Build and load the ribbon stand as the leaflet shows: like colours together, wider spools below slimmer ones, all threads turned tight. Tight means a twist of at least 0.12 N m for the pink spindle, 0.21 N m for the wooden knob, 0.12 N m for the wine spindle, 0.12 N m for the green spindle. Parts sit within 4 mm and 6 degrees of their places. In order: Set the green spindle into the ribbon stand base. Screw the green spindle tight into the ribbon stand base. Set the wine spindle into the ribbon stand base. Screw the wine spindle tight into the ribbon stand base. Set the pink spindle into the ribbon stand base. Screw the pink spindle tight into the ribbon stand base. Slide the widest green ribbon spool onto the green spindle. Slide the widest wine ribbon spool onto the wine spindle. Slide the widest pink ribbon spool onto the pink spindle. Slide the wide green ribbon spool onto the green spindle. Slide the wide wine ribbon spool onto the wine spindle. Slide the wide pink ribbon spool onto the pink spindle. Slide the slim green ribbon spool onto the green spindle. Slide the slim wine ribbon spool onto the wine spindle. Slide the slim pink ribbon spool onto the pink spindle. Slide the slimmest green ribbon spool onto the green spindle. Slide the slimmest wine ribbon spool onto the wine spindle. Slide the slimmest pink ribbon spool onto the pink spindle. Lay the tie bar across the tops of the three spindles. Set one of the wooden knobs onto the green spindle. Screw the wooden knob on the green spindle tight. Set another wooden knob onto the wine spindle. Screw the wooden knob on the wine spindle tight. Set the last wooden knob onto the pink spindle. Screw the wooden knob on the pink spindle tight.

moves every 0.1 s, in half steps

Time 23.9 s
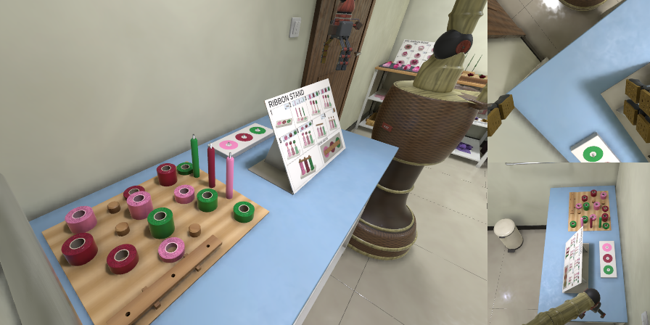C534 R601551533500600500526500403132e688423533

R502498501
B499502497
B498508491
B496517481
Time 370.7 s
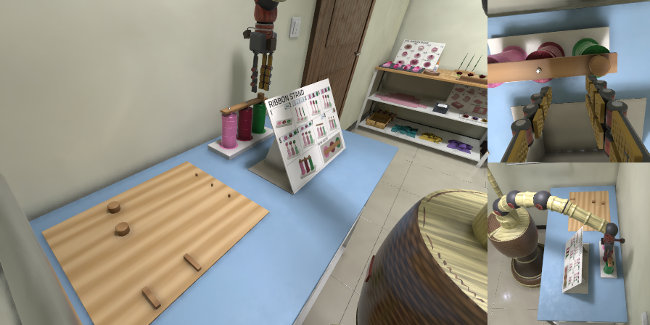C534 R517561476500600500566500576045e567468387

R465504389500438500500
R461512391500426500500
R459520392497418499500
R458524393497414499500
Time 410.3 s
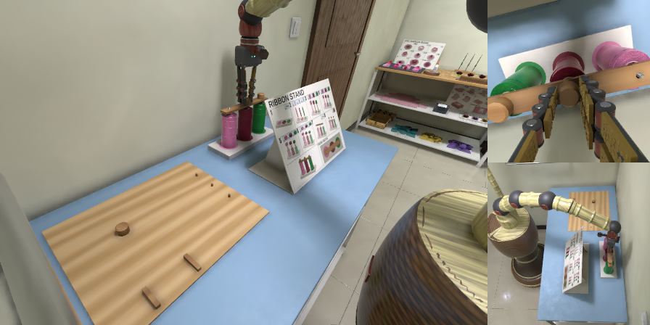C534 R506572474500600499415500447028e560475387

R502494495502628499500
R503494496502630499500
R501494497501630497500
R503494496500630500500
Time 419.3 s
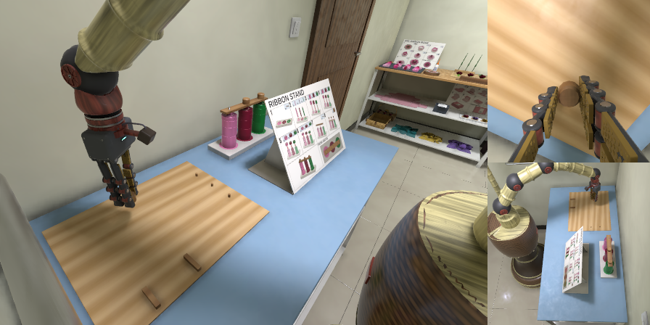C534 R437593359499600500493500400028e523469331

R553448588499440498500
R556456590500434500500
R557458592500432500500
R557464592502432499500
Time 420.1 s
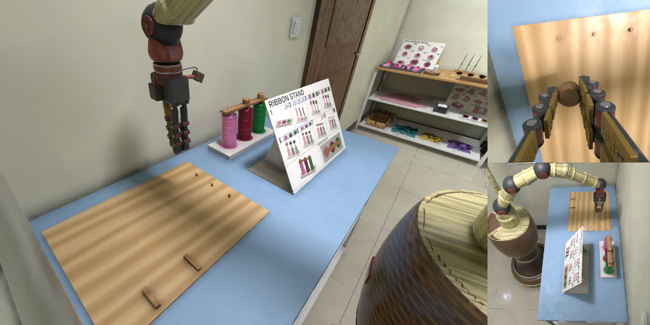C534 R459579396500600500576500435028e538459348

R556468595500432500500
R556468595502432499500
R557470592502432499500
R557470592500432500500
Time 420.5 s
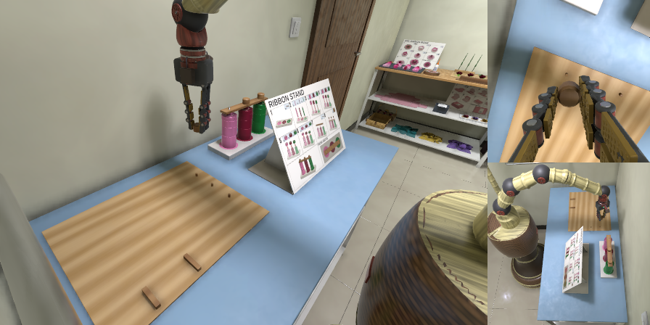C534 R470573415500600500597500477028e545457356

R558470594500434500500
R558470594500436500500
R557472592500440500500
R553470589501450502500
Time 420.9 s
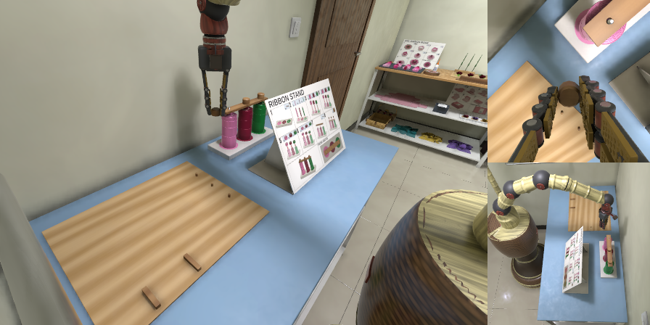C534 R482567435500600499597500522028e551459365

R551474584503464501500
R545484569502478499500
R534492554502488499500
R522506531
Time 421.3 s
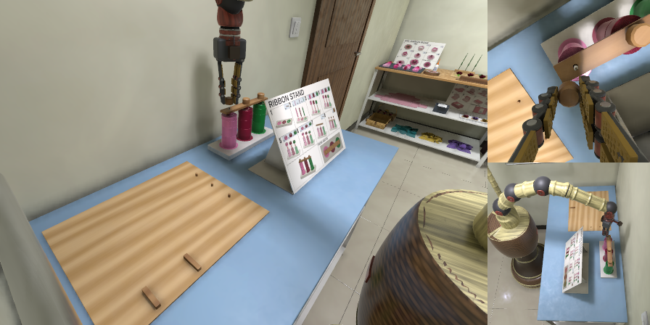C534 R491564450500600499592500540028e555462373

R509508513
R504506500
hold
hold
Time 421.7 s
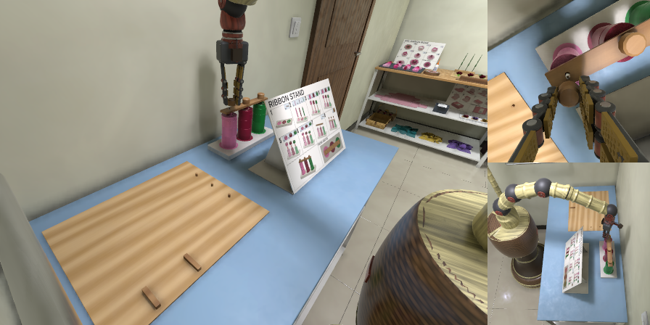C534 R492566452500600500591500541028e555463374

hold
hold
R500498496
R499498494
hold
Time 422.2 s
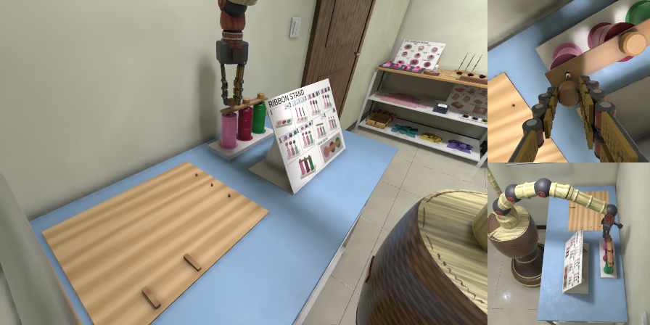C534 R492566452500600500591500541028e555463374

hold
hold
R497500504
R493506513
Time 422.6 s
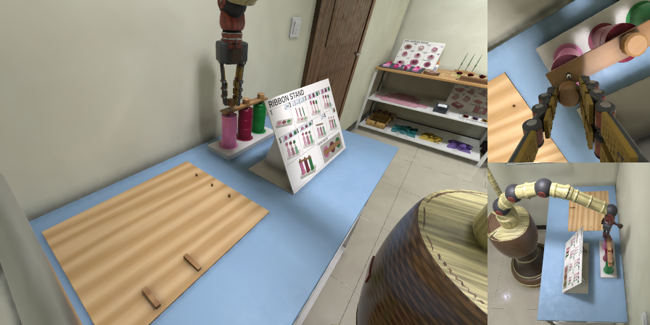C534 R492567452500600500591500541028e555463374

R491510516
R493510515
R496510509
R500508500
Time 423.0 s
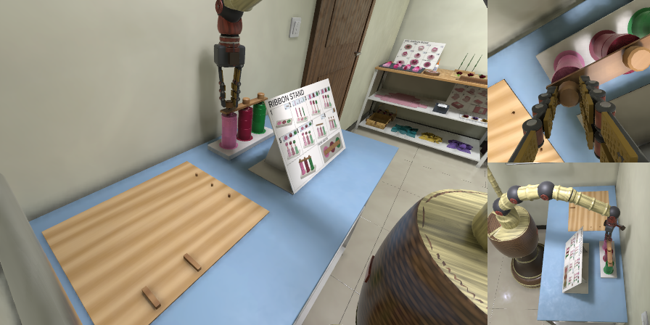C534 R490570456500600500591500541028e553468377

R503506496
R502506495
R501506497
hold
hold
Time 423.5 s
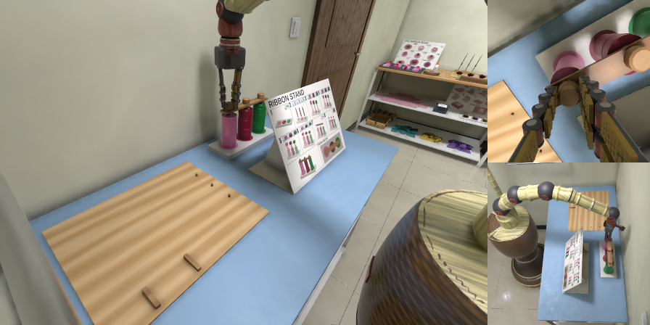C534 R490571456500600500591500541028e553468377

R501500497500548500500
R499500498500598500500
R499500498500626500500
R501500497500628500500
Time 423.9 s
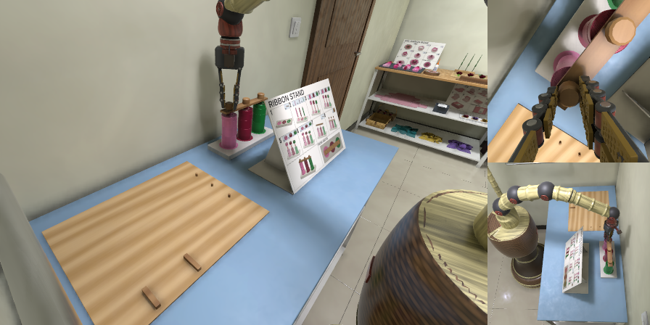C534 R490571456500600500599500488028e553469377

R501500497500628500500
R501500497500628500500
R501500497500628500500
R501500497500628500500
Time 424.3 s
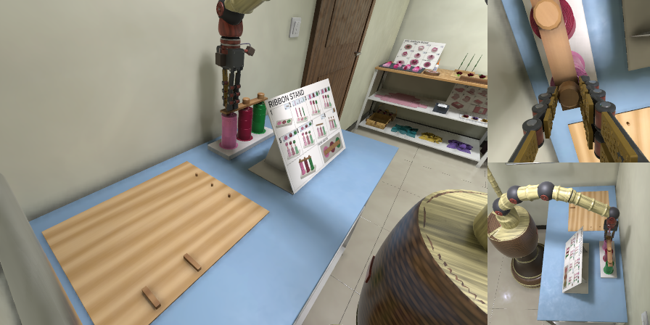C534 R490571456500600500552500415028e553468377

R501500497500628500500
R501500497500628500500
R501500497500628500500
R501500497500628500500
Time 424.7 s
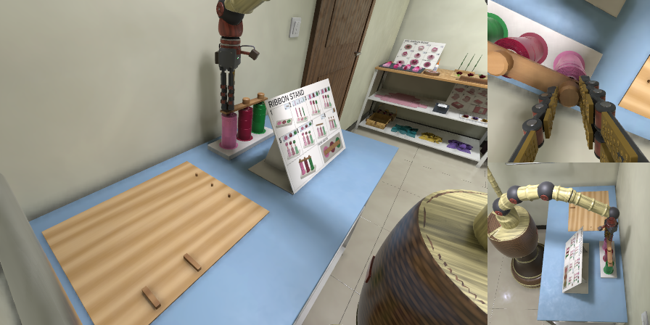C534 R490571456500600500466500406028e553468377

R500500496500628500500
R500500496500628500500
R500500496500628500500
R500500496500626500500
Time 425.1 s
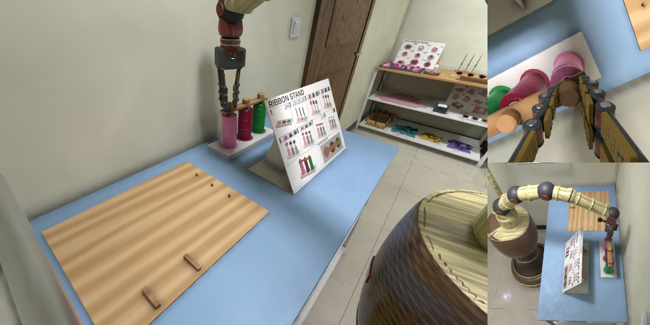C534 R490571456500600500405500467028e553468377

R500500496500626500500
R500500496500628500500
R500500496500628500500
R500500496500628500500
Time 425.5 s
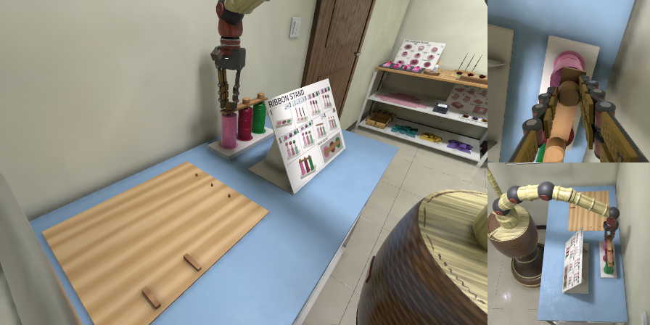C534 R490571456500600500415500553028e553469377

R500500496500628500500
R500500496500628500500
R500500496500628500500
R498500496500628500510
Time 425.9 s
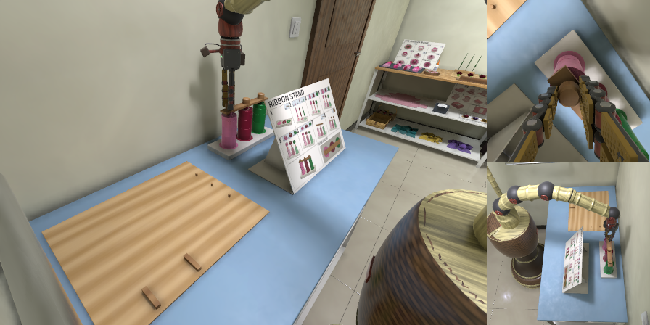C534 R490571456500600500488500599028e553469377

R498500496500628500500
R498500496500620500500
R498500496500578500500
R500500496500532500500
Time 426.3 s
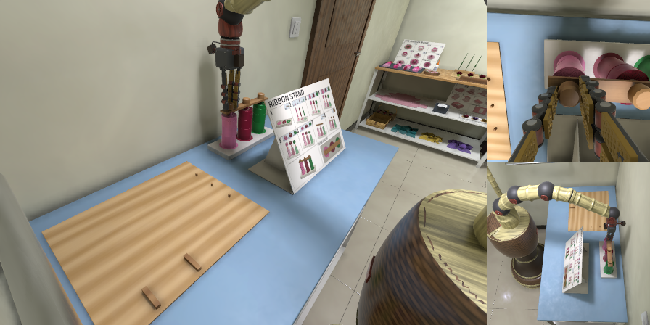C534 R490571455500600500560500580030e553469377

hold
hold
hold
hold
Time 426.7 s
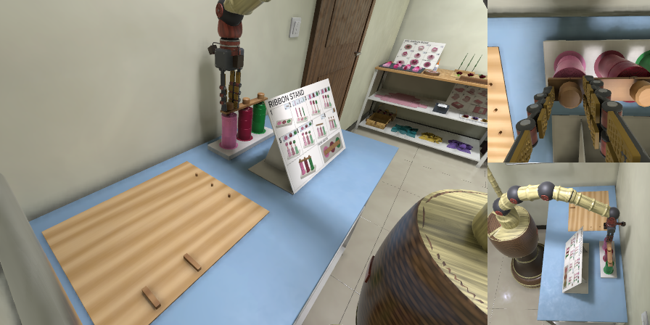C534 R490572455500600500562500578038e553468377

hold
hold
R501496497500452500500
R501496497500402500500
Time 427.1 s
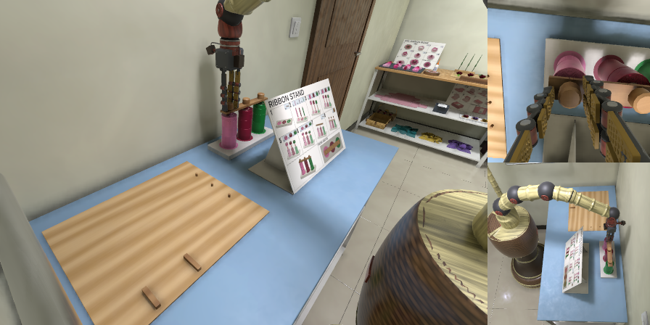C534 R490572455500600499544500590038e553469377

R501496497501376502500
R501496497501374502500
R504496498500374500500
R503496496500374500500
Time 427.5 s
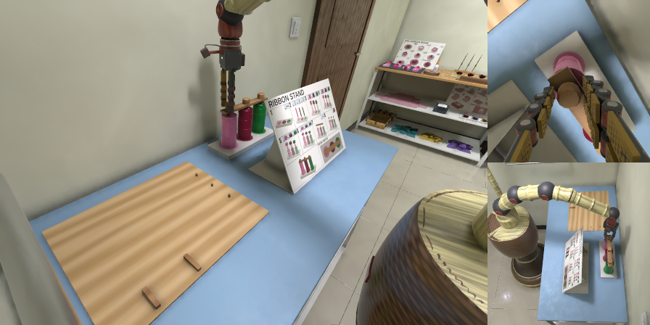C534 R490572456500600500458500591038e553468377

R501496497500374500500
R501496497500374500500
R501496497500374500500
R501496497500374500500
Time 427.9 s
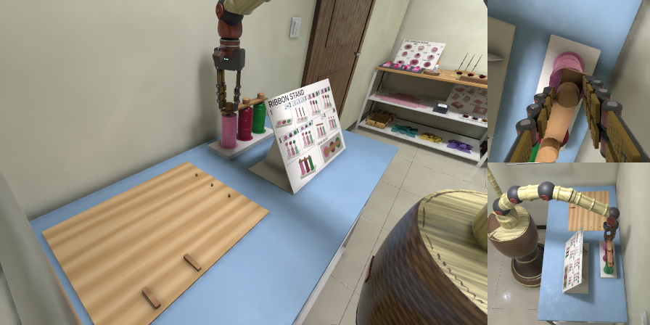C534 R490572456500600500403500525038e553469377

R501496497500372500500
R501496497500372500500
R503496496500374500500
R503496496498374501500
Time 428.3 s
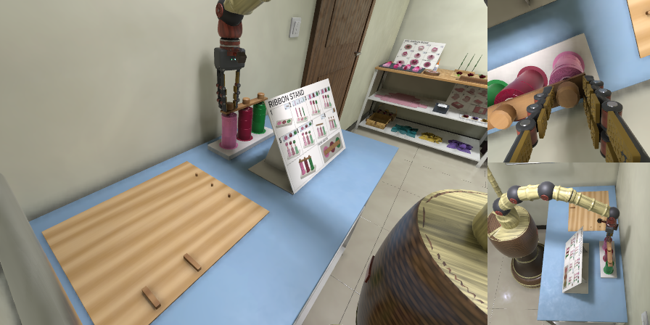C534 R490572456500600500420500439038e553468377

R501496497498374501500
R501496497500374500500
R501496497501374502500
R501496497501374502500
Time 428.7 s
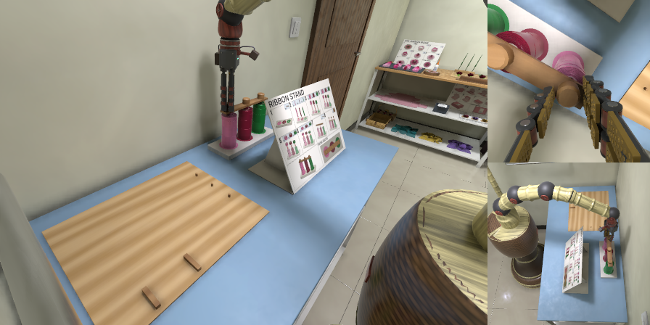C534 R490572456500600500497500400038e553469377

R501496497500374500500
R501496497500374500500
R501496497500374500500
R503496496501374502500
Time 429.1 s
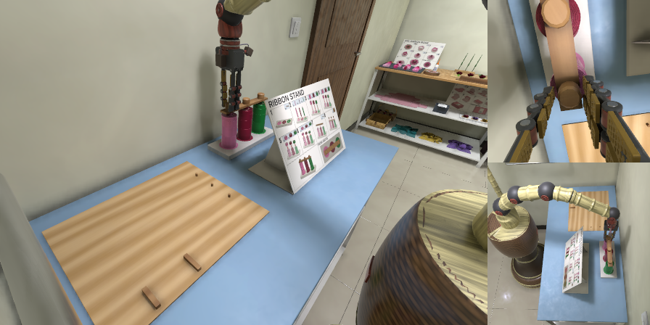C534 R490572456500600500576500435038e553469378

R502496495501374502500
R502496495500374500483
R501496497500374500500
R501496497500382500500
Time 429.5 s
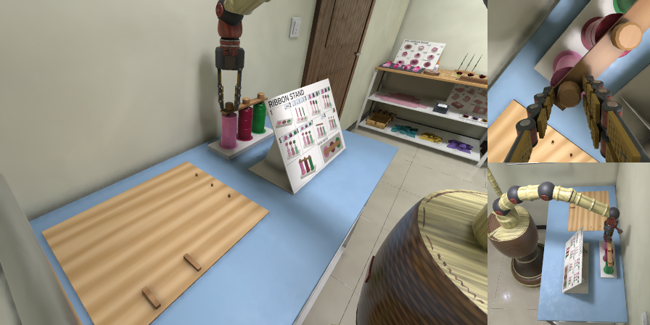C534 R490572456500600500598500518038e553469377

R501496497501422502500
hold
hold
hold
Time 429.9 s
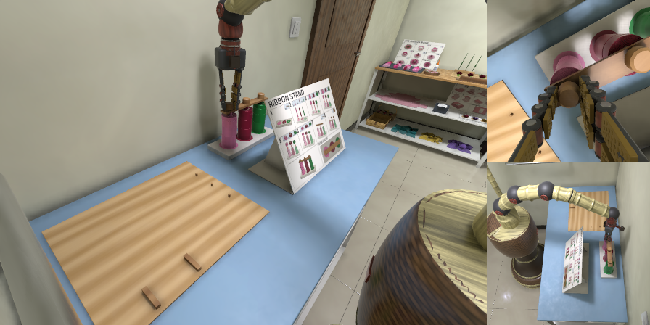C534 R490572456500600500591500541028e553468377

R501496497500500500500
hold
hold
R501496497500550500490
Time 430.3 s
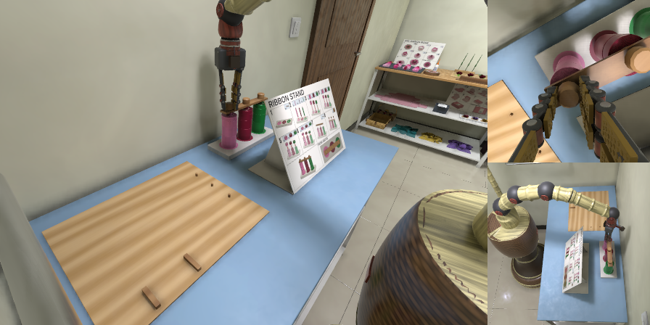C534 R490572456500600500592500539028e553468377

R501496497500600500500
R501496497500626500500
R501496497500626500500
R501496497500626500500
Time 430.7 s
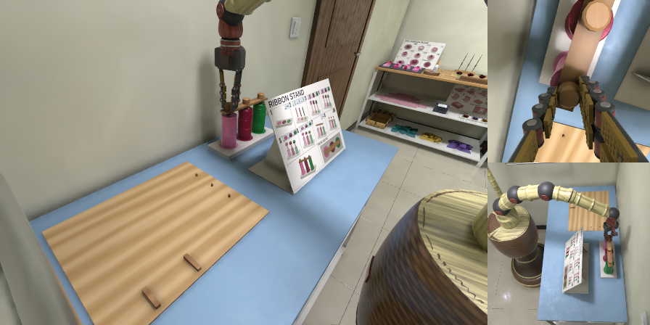C534 R490572456500600500589500455028e553468377

R501496497500626500500
R501494497500626500500
R501494497499626498500
R500494496499626498500
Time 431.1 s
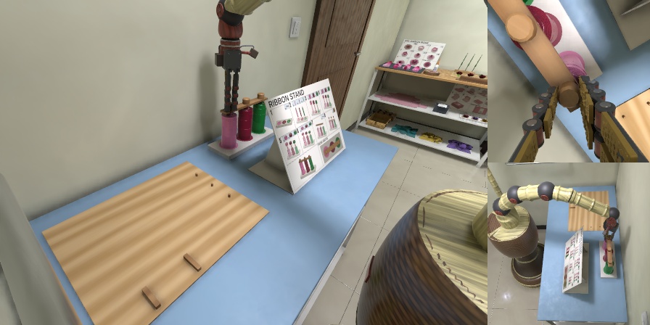C534 R490572456500600500521500402028e553468377

R500494496500626500500
R500494496500626500500
R500494496500628500500
R500494496500628500500
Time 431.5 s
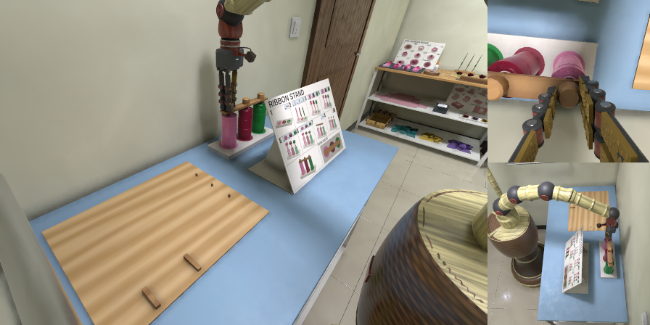C534 R490572456500600500437500423028e553468377

R500494496500626500500
R500494496500626500500
R500494496500626500500
R500494496500626500500
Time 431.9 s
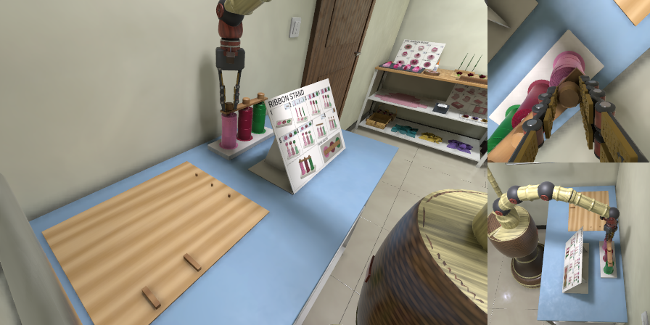C534 R490572456500600500400500500028e553468377

R500494496500626500500
R500494496500628500500
R500494496500628500500
R498494496500626500500
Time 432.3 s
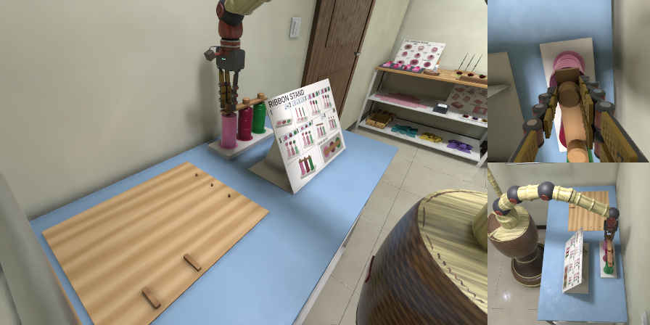C534 R490572456500600500438500579028e553468377

R498494496500626500500
R498494496500626500500
R498494496500626500511
R498494496500626500500
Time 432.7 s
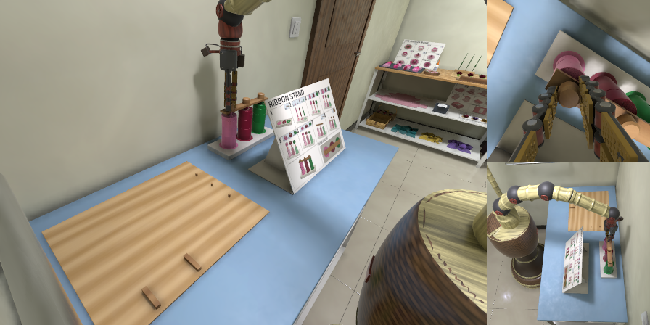C534 R490572456500600500522500598028e553469377

R499494498500618500500
R499494498500578500500
R503496496500532500500
hold
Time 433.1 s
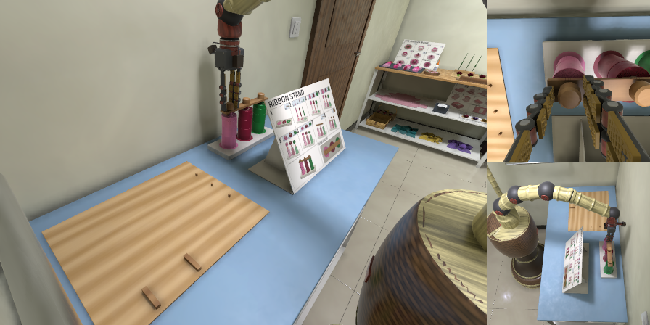C534 R490572456500600500563500578039e553469377

hold
hold
hold
R501496497500450500500
R501496497500400500500
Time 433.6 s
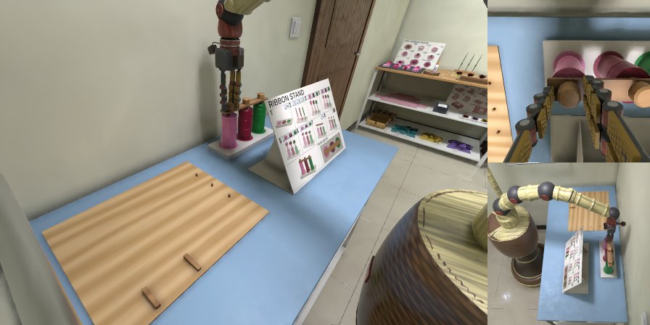C534 R490572456500600500554500584039e553469377

R501496497500376500500
R501496497500374500500
R503496496500374500500
R503496496498374501500
